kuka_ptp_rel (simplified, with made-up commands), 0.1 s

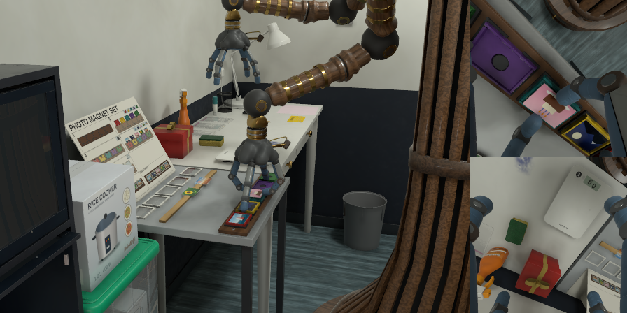R joints 34 52 -73 83 50 -99 -51, 744 -177 302, 0 0 -100, 0 100 0, 195, tips 0 -110 179, 109 0 179, 0 109 179, -109 0 179. L joints -84 45 135 103 -32 -71 -34, 409 223 26, 0 0 -100, -96 -27 0, 34, tips 0 28 163, 136 0 166, 0 -26 162, -137 0 165. Torso joints 597. Base. Camera -343 1548 631, 50 -81 -30, -85 -53 0

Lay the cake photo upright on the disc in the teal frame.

L: PTP_REL {A1 -0.05, A2 0.03, A3 0.07, A4 -0.06, A5 0.00, A6 0.11, A7 0.02}
L: GRIP(32.5)
